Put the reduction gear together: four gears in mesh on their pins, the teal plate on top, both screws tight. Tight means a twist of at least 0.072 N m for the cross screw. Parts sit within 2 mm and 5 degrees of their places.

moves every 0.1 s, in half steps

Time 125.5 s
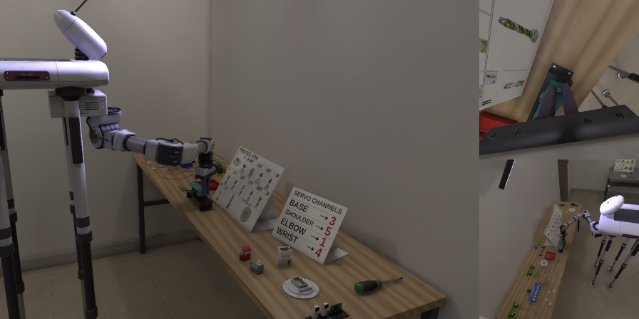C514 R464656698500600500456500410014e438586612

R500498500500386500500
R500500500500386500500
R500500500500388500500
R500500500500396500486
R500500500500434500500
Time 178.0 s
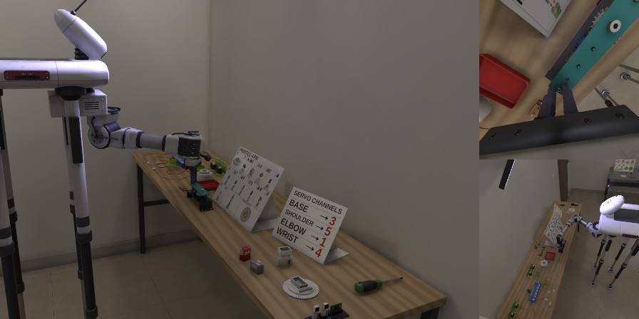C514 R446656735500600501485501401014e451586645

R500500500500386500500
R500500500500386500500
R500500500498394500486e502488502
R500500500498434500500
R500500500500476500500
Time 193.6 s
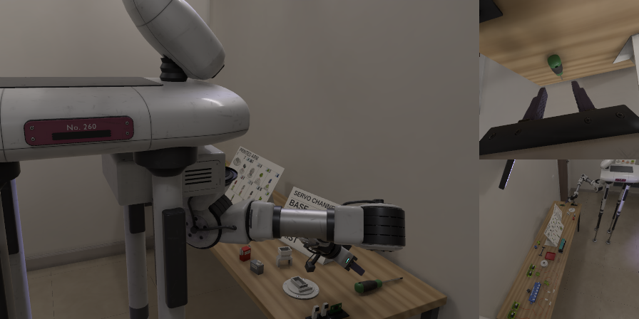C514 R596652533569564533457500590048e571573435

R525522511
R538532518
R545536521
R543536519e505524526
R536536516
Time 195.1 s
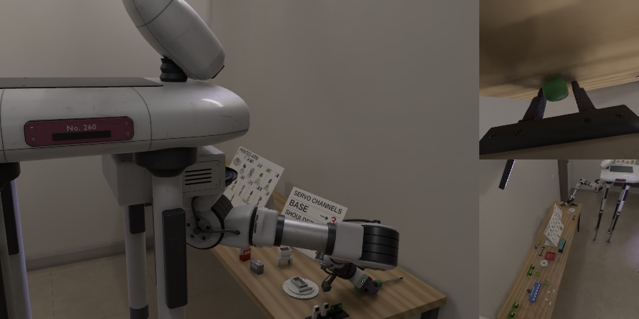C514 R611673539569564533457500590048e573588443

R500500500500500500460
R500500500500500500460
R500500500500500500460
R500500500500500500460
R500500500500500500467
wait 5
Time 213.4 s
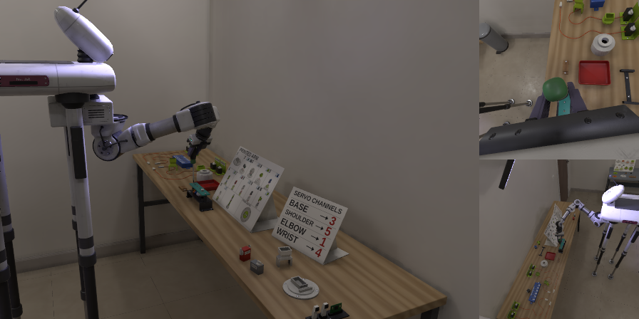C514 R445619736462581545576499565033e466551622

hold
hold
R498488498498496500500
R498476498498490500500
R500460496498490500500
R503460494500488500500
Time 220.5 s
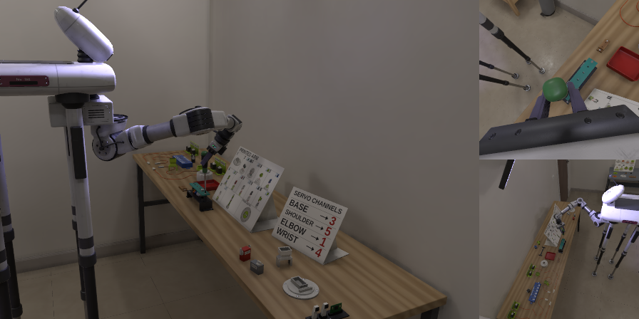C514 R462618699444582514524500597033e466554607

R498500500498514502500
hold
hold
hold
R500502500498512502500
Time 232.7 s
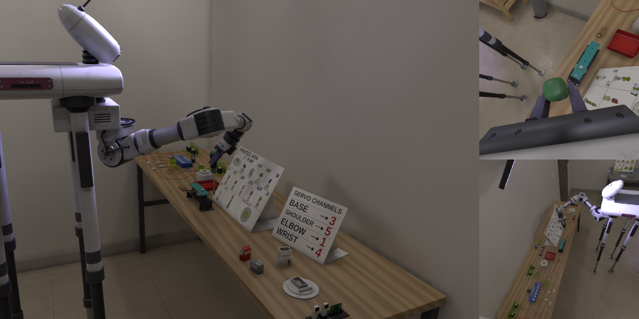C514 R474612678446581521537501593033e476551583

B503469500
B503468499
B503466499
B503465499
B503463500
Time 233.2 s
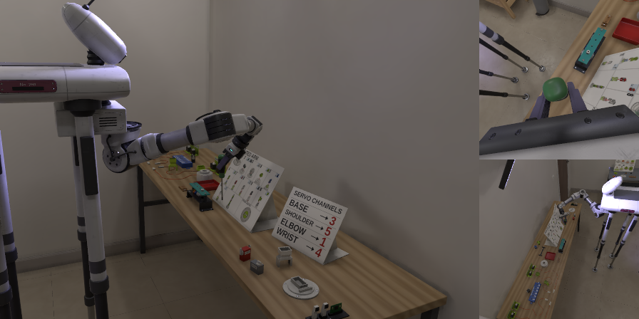C514 R484612662446581521537500593033e485551567

B503462500
B504461500
B504460499
B504458499
B504457499
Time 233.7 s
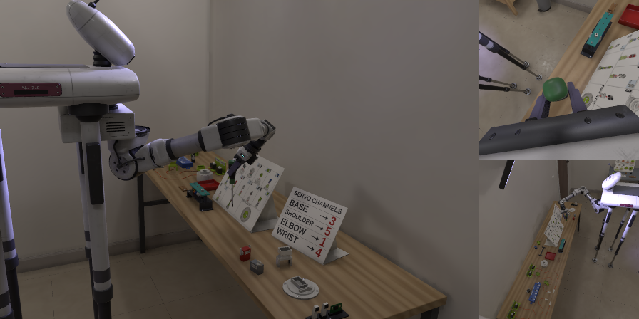C514 R495612643446581521537501593033e497551548

B504457500
B504456500
B504456500
B504455499
B504454499
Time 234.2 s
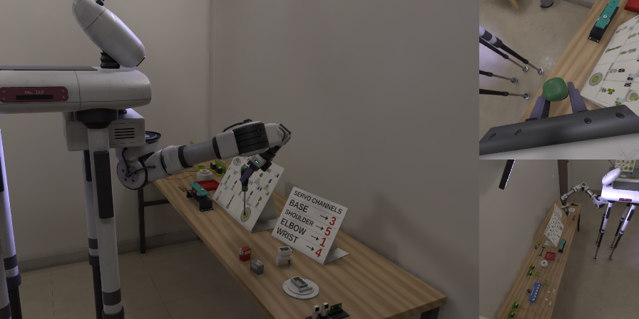C514 R508612621446581521537501593033e509551527

B504454499
B504454500
B504454500
B505454499
B505455499
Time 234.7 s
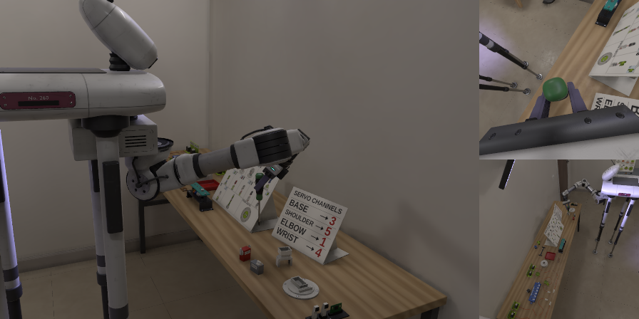C514 R521612599446581521537500593033e522551505

B504455499
B504455500
B504455500
B504456500
B504456499
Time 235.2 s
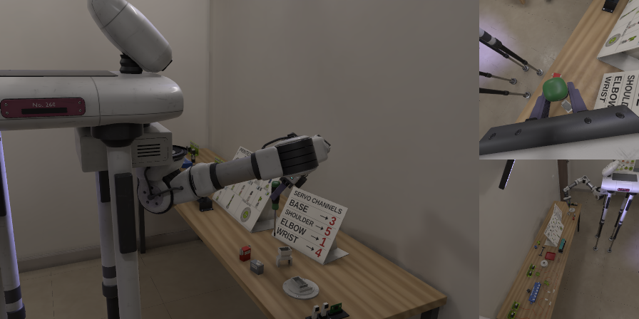C514 R534612578446581522537500593033e535551483

B504457499
B504458499
B504460500
B503461500
B503461500
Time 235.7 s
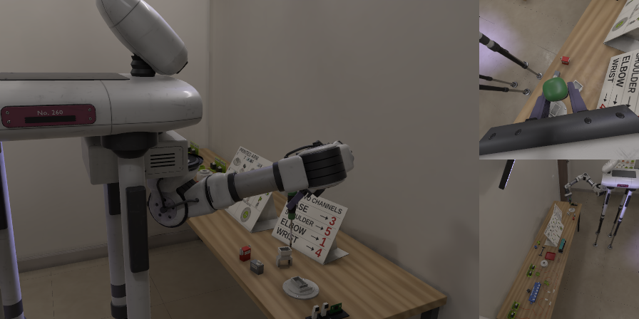C514 R545612558446581522538501593033e546551463

B503462499
B504464499
B504466499
B503468500
B502469500
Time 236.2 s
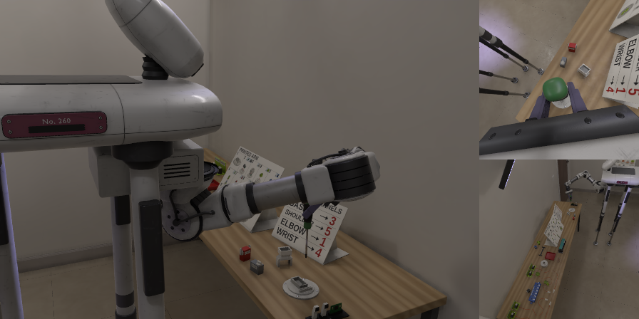C514 R555612541446581522538501593033e556551446

B502470500
B503472500
B503474500
B502476499
B502478499
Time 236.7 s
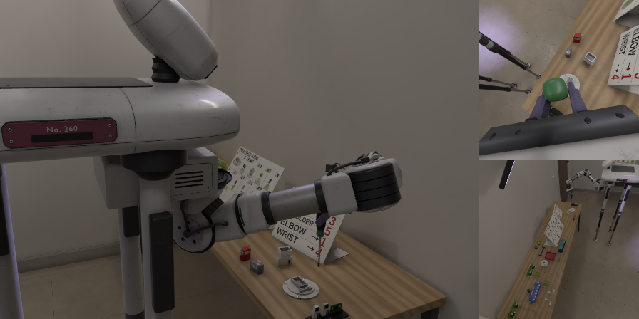C514 R563612528446581522538501592033e564551433

B502480500
B502482500
B501484500
B501487500
R500498500 B501489500
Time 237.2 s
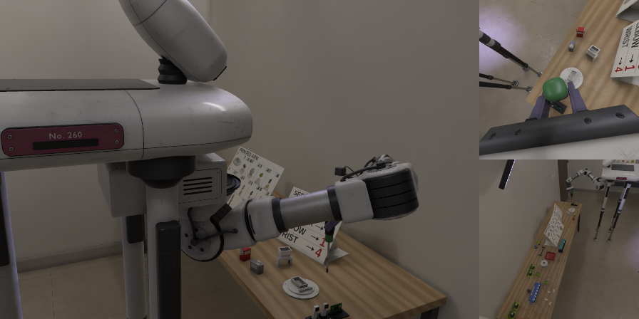C514 R567612520446581522538500592033e568551425

B501491500
B501492500
B501495500
B500497500
hold
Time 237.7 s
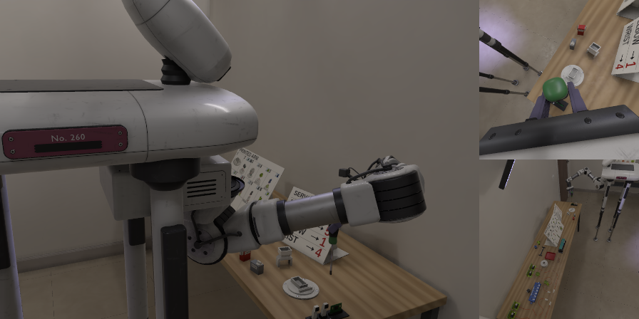C514 R569612518446581522538501592033e570551422

hold
hold
hold
R506506501497496490500e502504504
R512512503494492481500e505510509
R517522506490488469500e508512517
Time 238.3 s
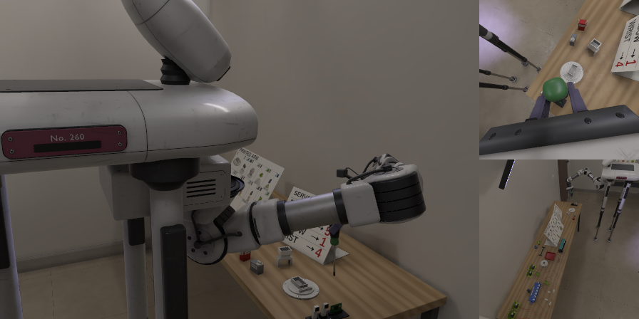C514 R570613518451585518535500594033e571552423

R525528507487486459500e505498528
R531532508486482449500e502488532
R533534510485480445500e504496534
R536536512487478443500e506502534
R540536513491478443500e508510529
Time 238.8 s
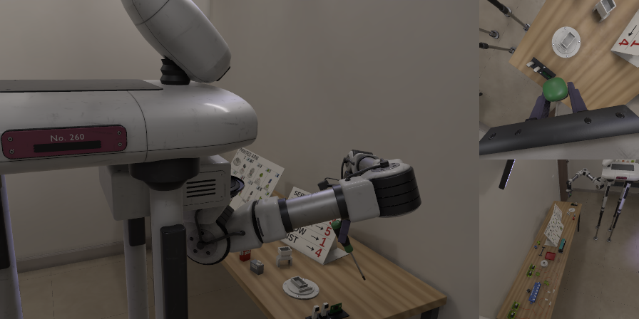C514 R577621520488599503521500598033e572552431

R540536517493476442500e505506528
R541536519495476442500e507516527
R541536521499474444500e505512524
R543538523502472445500e503504522
R545542527504468445500
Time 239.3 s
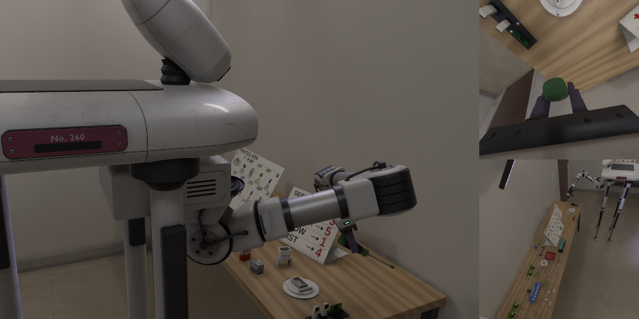C514 R590632526545589503495500600033e574555438

R544546531508466447500
R546552535511462454500
R547558539512460462500
R540562533507466475500
R531562525505478487500
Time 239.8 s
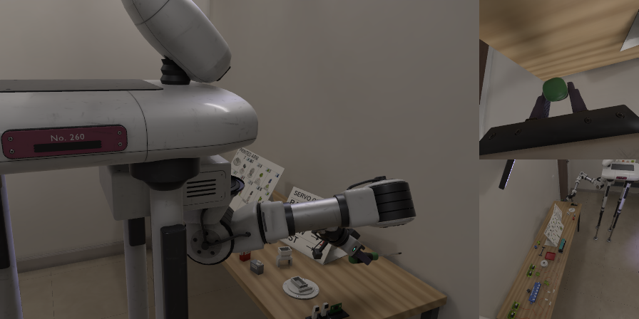C514 R603647535570565528462500593033e576564442

R528562515504490496500e507544507
R525564511502496498500e506546513
R523562509e504544518
R521556510
R515542506
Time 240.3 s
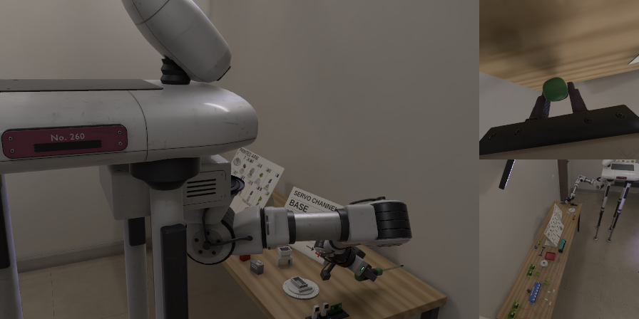C514 R610663539570563533458500591033e578576445

R506532503
R504526502
R504524500
R502522500
R502520500
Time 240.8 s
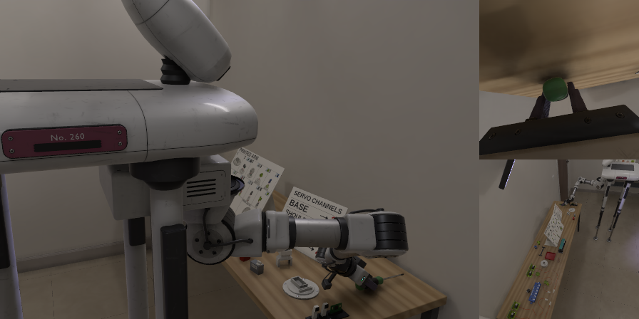C514 R611670540570563533458500591033e578583447

R500512500
hold
hold
R500500500500500500515
hold
hold
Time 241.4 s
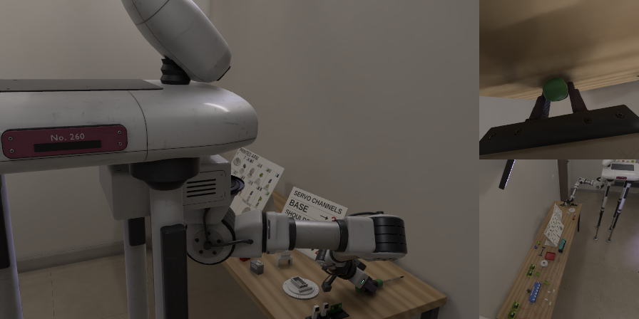C514 R611673540570563533458500591039e578584447

hold
hold
hold
R500496500
R498482498e502480502
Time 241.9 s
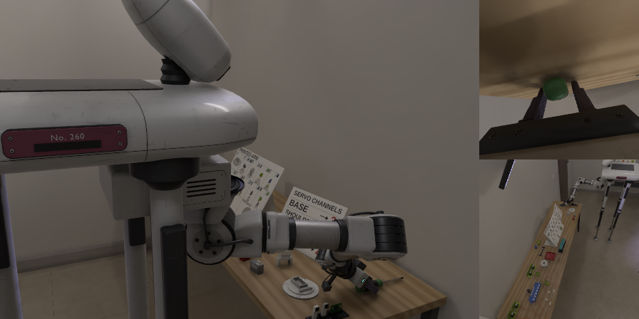C514 R611672540570563533458500591048e578584447

R494466497
R489456495
R489448493
R485438492e498452484
R477428491e496444482
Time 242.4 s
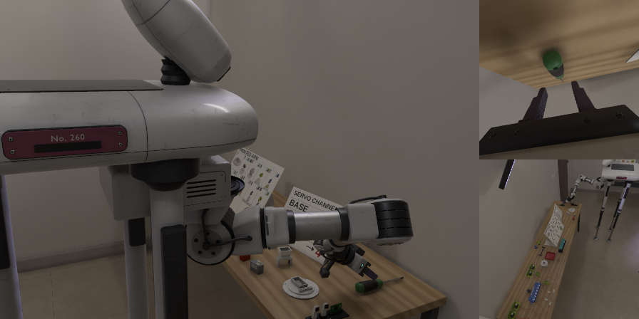C514 R608657538570563533458500591048e577574444

R475424489e494442481
R475430489e492444481
R483446490e491454489
R489466493e493472493
R494484499
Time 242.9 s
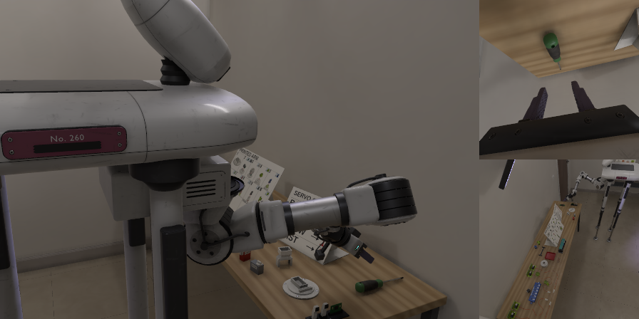C514 R602643535570563533458500591048e575561440

R498494500
hold
hold
hold
hold
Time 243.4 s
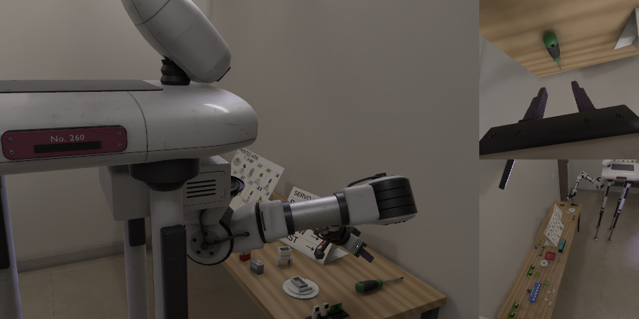C514 R602642535570563533458500591048e575561439

hold
hold
hold
hold
hold
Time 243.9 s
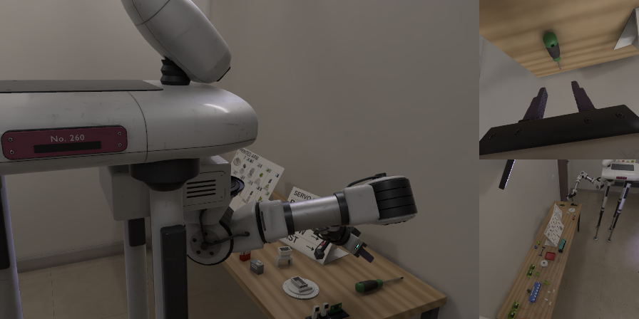C514 R602642535570563533458500591048e575561439

done
